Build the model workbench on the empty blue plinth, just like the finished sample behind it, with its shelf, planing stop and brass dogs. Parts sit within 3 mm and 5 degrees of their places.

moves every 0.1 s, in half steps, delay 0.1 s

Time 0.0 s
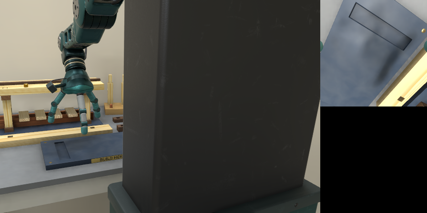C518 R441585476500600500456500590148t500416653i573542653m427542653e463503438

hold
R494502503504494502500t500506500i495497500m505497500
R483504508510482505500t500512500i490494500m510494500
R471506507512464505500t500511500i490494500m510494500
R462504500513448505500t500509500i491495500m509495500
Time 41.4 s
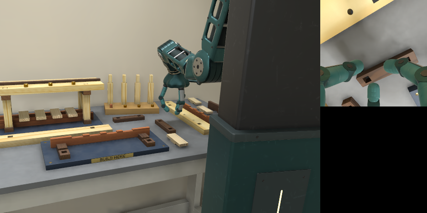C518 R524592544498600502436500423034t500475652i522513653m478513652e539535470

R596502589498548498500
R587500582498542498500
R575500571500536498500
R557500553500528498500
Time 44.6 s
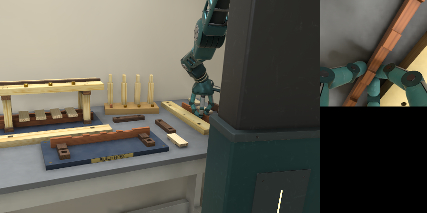C518 R550606567500600500409500458008t500480653i507504652m492505650e542517502

Rt500512495i490494494m506496497
Rt500511495i491494494m504497498
Ri491494495m504497498
R500496500i492493495m504496498
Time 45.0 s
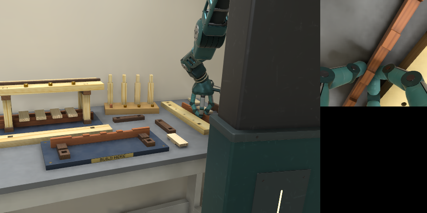C518 R550606567500600500409500458007t500480653i506504651m492504650e542517502

R500480500i492493495m504496498
R498462498502500498500t500512495i492493495m504496498
R491442491502496498500i492493494m504496497
R481428480500490500500i492492494m504496497
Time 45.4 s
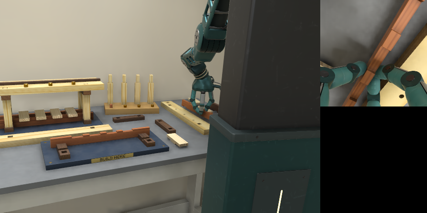C518 R550599567500600501410501457007t500480653i506504652m492504650e542522496

R463430458500480502500i493492494m503495497
R439442433500470502500i493492495m503495498
R423464413500460500500i493492495m503495498
R413484404502454500500i494491495m503495498
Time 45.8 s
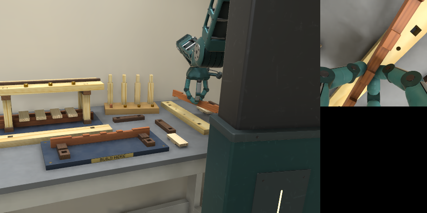C518 R538586555500600502420501440007t500480653i506504652m492504650e540532479

R411500400502452500500i494491495m503495498
R409506398500452500500i494491495m503495498
R409508400500454500500i494491495m502494497
R409508400502452500500i494491495m502494497
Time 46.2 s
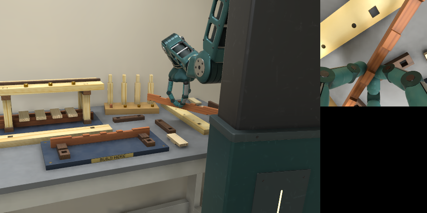C518 R520587534500600503444502417007t500480653i506504652m492504650e540539459

R409508402502452502500t500512494i494491495m502494497
R409508402502452502500i495491495m502494498
R409508400502454500500i495491495m501494498
R409508400502454500500i495491495m501494498
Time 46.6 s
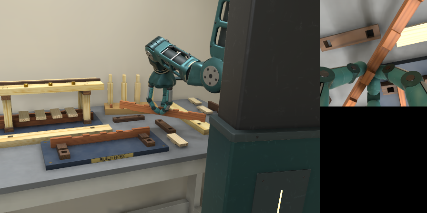C518 R501588514499600506475505403007t500480652i507504652m492504650e544540448

R409508400500452500500i495491495m501494498
R409508400500452500500i495491495m501494498
R407508403502452500500i495491495m501494498
R407508401502452500500i495491496m501494499
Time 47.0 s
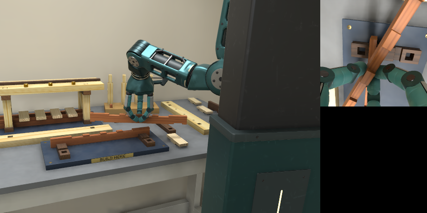C518 R483589493498600507509507401007t500480652i507504651m492505650e545540445

R412508406502456500500t500513494i495491496m501494498
R421506417500460500500i495491496m500494498
R442512439500470500500i495491495m500493498
R463522462500482500500i495491495m500493498
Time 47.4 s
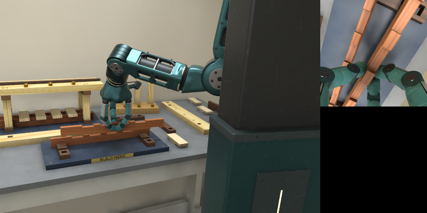C518 R467591476497600508536508407008t500481652i507504652m492505650e540540445

R484530482498492500500i495491496m500493499
R493528495i495491496m500493499
R500520498i495491496m500493499
R500508500i495491495m500493498
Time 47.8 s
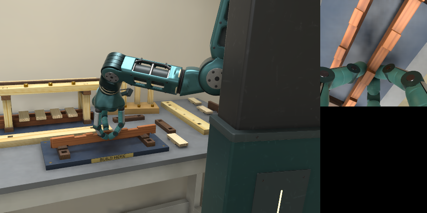C518 R465596474497600507539508408008t500481652i507504652m492505650e539540445

R500502500i495491495m500493498
Ri495491495m500493498
Ri495491496m500493499
R500502500i495491496m500493499
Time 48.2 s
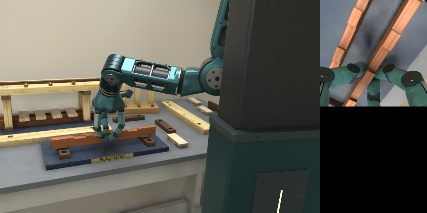C518 R465597474497600507539508408008t500481652i507504652m492505650e539540445

R500506502496500500500i495491496m500493499
R498510502i495491496m500493498
R498510500i495491495m500493498
R500508498i495491495m500493498
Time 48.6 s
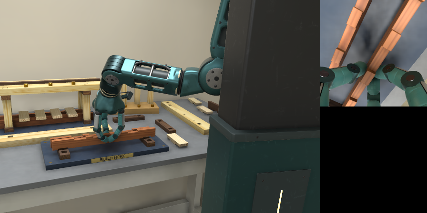C518 R464598474497600505539506408007t500481652i507504652m492505650e538540445

R502506498i495491495m500493498
Ri495491496m500493499
R500506502i495491496m500493499
Ri495491496m500493499
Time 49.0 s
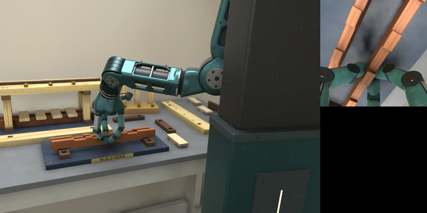C518 R464599474497600506539507408007t500481652i507504652m492505650e538540445

R500500500500500500500i495491495m500493498
R500502500i495491495m500493498
Ri495491495m500493498
Ri495491496m500493498
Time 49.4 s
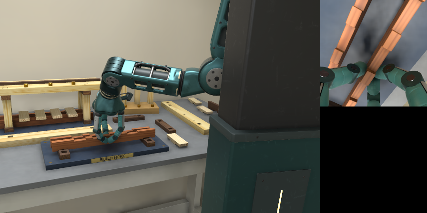C518 R464599474497600506539507408007t500481652i507504652m492505650e539540445

Ri495491496m500493498
Ri495491496m500493498
R500500500i495491495m500493498
R500496502500500498500i495491495m500493498
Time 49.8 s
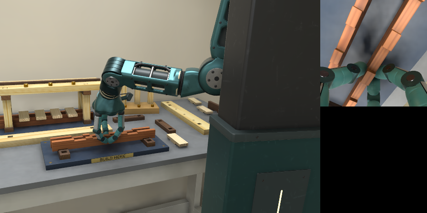C518 R464599474497600506539507408008t500481652i507504652m492505650e539540445

R500488502i495491495m500493498
R498488500i495491496m500493499
Ri495491496m500493499
Ri495491496m500493499
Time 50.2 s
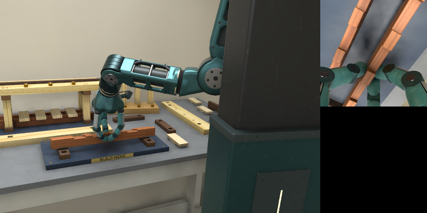C518 R464597474497600506539506408008t500481652i507504652m492505650e538540445

Ri495491495m500493498
Ri495491495m500493498
R502502500496500499500i495491495m500493498
R502506500492500497500i495491495m500493498
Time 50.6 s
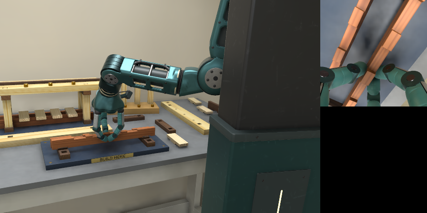C518 R464598474498600505540505408007t500481652i507504652m492505650e538540445

R502508500i495491496m500493499
R502506500i495491496m500493499
R502504500i495491496m500493499
R502502498i495491495m500493498
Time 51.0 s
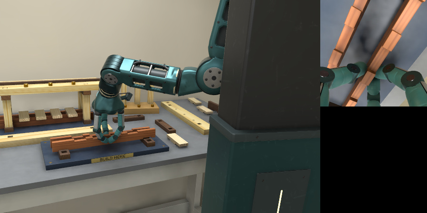C518 R465599474499600502540502408008t500481652i507504652m492505650e537540445

R500502500i495491495m500493498
R498502502i495491495m500493498
Ri495491495m500493498
R502500498i495491495m500493498
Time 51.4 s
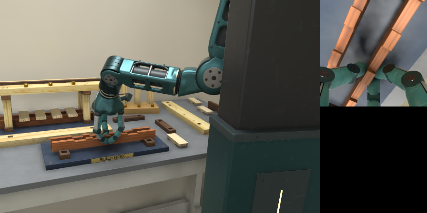C518 R464599474499600502540502408007t500481652i507504652m492505650e537540445

R502500500i495491496m500493498
R500502502i495491496m500493498
Ri495491496m500493498
R500502500i495491495m500493498
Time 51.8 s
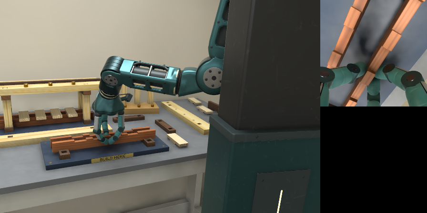C518 R465600474499600502539502408008t500481652i507504652m492505650e537540445

R500502498i495491495m500493498
R498502498i495491496m500493499
R500502500i495491496m500493499
Ri495491496m500493499
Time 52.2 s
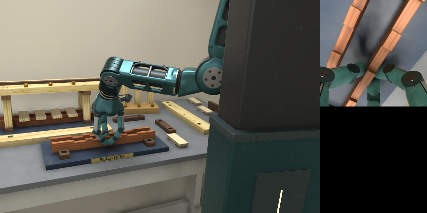C518 R465600474499600502539502408008t500481652i507504652m492505650e537540445

Ri495491495m500493498
R500500498i495491495m500493498
R500502500i495491495m500493498
R502502502i495491495m500493498
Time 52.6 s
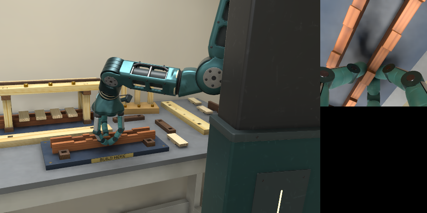C518 R465601474499600502539502408007t500481652i507504652m492505650e537540445

R502504502i495491496m500493499
R500504500i495491496m500493499
R500504498i495491496m500493499
Ri495491495m500493498
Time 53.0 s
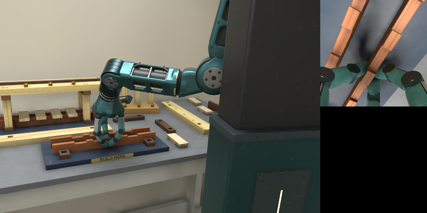C518 R465601474499600502539502408008t500481652i507504652m492505650e537540445

Ri495491495m500493498
Ri495491495m500493498
Rt500510496i496494497m501496499
Rt500504499i498497499m500498500
Rt500499500i501500500m499500500
Rm499501500
Rt500499499i502501500m498501500
Rt500498499i503501500m497502500
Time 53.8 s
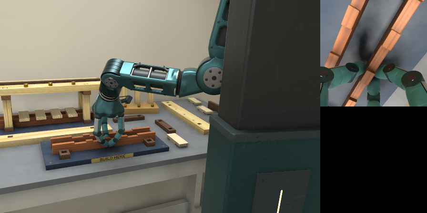C518 R465601474499600502539502408010t500478653i507504652m491505650e537540445

Rt500496499i506503500m494503500
Rt500496500i512507500m493504501
Rt500498501i510506501m493504502
Rt500501501i507504501
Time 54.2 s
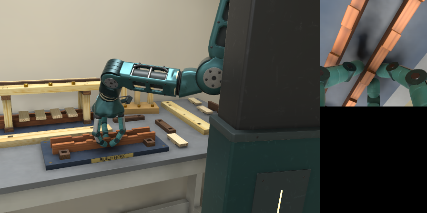C518 R465601474499600502539502408026t500474652i517510652m484509651e537540445

Rt500503500
Rt500503500m498501501
hold
hold
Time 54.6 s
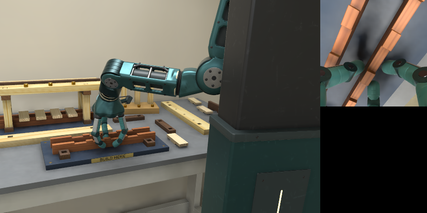C518 R465601474499600502539502408028t500477653i519511653m481511652e537540445

Rt500501500
R500498500
R500484500
R500466502t500498500i502501500m498501500
R506454503498504500500t500492500i506504500m493504500
R517452508498510500500t500487500i511506500m488507500
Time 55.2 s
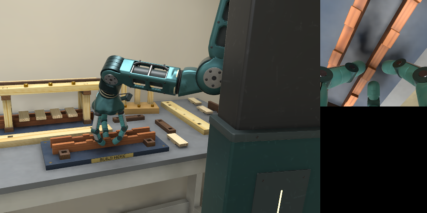C518 R465597474499600502539502408029t500477653i520512653m480511652e538540445

R541468521498524502500t500484500i514508500m485509500
R567486534496540502500t500483500i516509500m484509500
R593498547495556505500t500482500i517510500m484509500
R608502555495566505500t500482500i517510500m484509500
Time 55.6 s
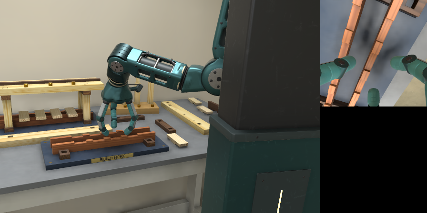C518 R475591479497600500519500402067t500458653i536521653m464521653e545540444

R614506558494568503500t500482500i517510500m483510500
R614506558492570503500t500482500i516509500m483510500
R614506558492570503500
R614506558492570503500
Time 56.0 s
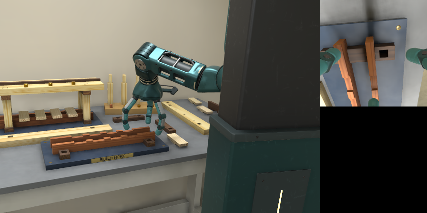C518 R498592491492600497470494405112t500435653i556532653m444532653e553540440

R616508558490570501500
R614506558490570499500
R614506558488570499500
R614506560488570499500
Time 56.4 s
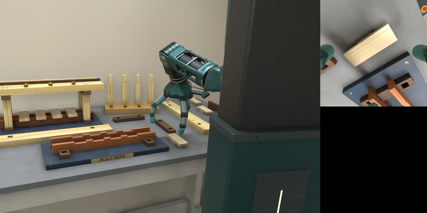C518 R522593503488599494428487432120t500431653i559534653m440534653e551540439

R616506560488570498500
R614506560488568498500
R614506560486568498500
R616506560483568496500
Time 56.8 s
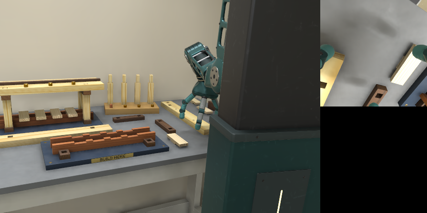C518 R546595514483598491405481476120t500431653i559534653m440534653e548540452

R617504562483568496500
R614504560483568496500
R606504555483562496500
R595504549485554496500
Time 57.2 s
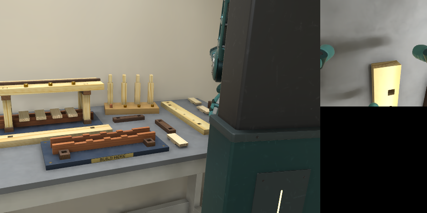C518 R569596526479597489405482526120t500431653i559534653m440534653e555534475

R569502536487540496500
R545500525492528497500
R524500511
R508500503500504498500
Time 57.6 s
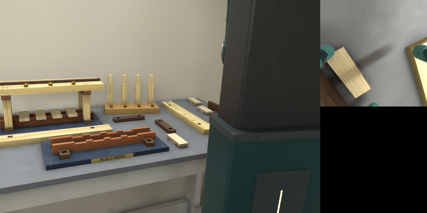C518 R583596533477596487416487552120t500431653i559534653m440534653e562527488

hold
R498498500
R498502500
R500516500
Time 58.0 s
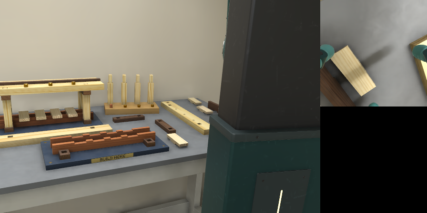C518 R583596533478597487416487552120t500431653i559534653m440534653e562527488

R500532498500502500500
R500538498
R498536498t500504500i499500500m501499500
R500522500t500509500i494497500m506497500
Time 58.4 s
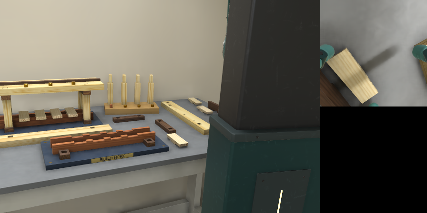C518 R583603533477597487416488553120t500431653i559534653m440534653e563526489

Rt500513500i491495500m510494500
R500500500i491495500m510494500
Rt500494500i491495500m499501500
Ri491495500
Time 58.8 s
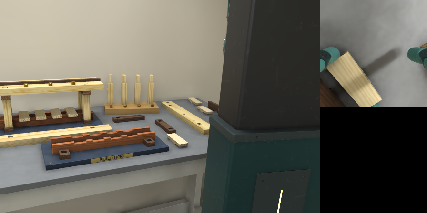C518 R583605533477597487416487553106t500439653i550529653m444532652e563525490

Rt500499500i498499500m504497500
Rt500509500i494497499m512493500
Rt500514500i491495499m517490500
hold
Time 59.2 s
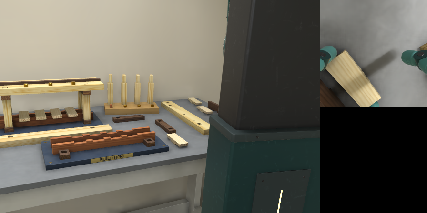C518 R583605533477597487416487553100t500436653i544525652m447531653e563525490

R500500500t500513499i492496499m516491499
hold
hold
Rt500513500
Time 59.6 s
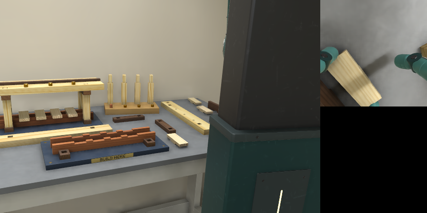C518 R583605533477597487416487553092t500438652i535520651m447531652e563525490

hold
R500498500
R498484500
R496468499502496500500
R477464491506484499500
R453468480510470499500
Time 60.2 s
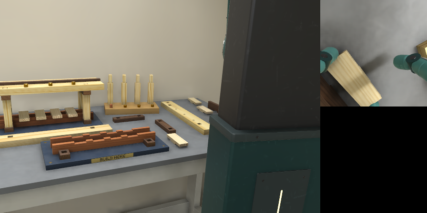C518 R582600533478597488415487551092t500438652i535520651m447531652e561528485

R423478465512454499500
R400484456516438496500
R387488450518430496500
R385490448518426496500
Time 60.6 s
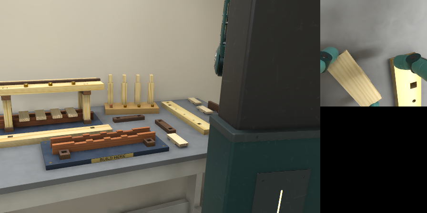C518 R565596526484598490402486516092t500438652i535520651m447531652e550538465

R385490448514424496500
R385490450513424494500
R383490450511424495500
R383492450509424495500
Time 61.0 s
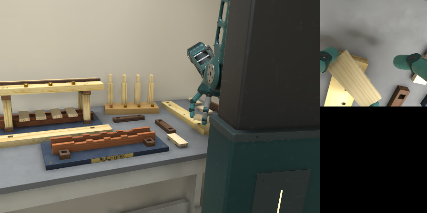C518 R542593515493600495408492463092t500438652i535520651m447531652e547540447

R383492450507424495500
R383490450507424493500
R383490448505424493500
R383490450503424492500
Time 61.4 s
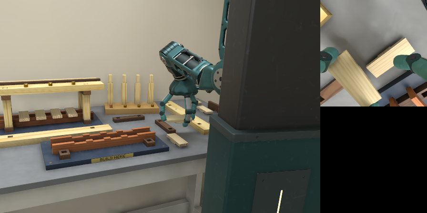C518 R518591505502600499440500420092t500438652i535520651m447531652e550540442

R383492450501424490500
R381492450501424490500
R381490450499424490500
R381490450497424488500
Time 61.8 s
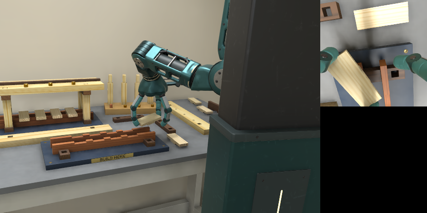C518 R494589495510599503490504401092t500438652i535520651m447531652e544540445

R381490448494424487500
R381490448494426487500
R383490450492426485500
R385490450492428485500
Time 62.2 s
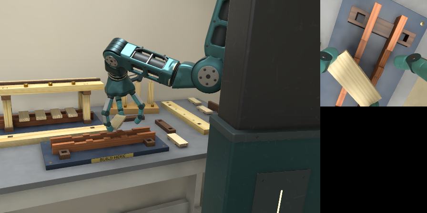C518 R471587485518598508542500409092t500438652i535520651m447531652e529538448

R396490457490434485500
R415494464491446489500
R440506475493464493500
R468520486496480497500
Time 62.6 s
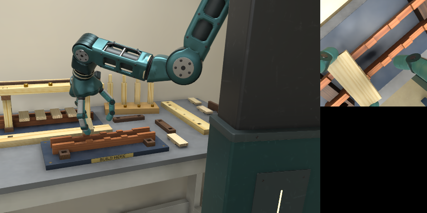C518 R451586476524596511576488436092t500438652i535520651m447531652e515533448

R487526494m516492499
R496524499
R500516500500498502500
R500506500
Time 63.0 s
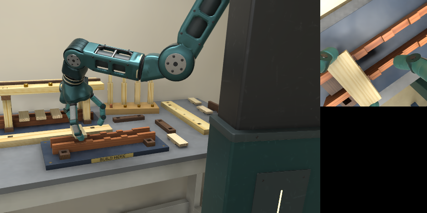C518 R448591475525596511579486440092t500438652i535520651m447531652e514533448

hold
Rm516492499
Rm516492499
R500504502m516492499
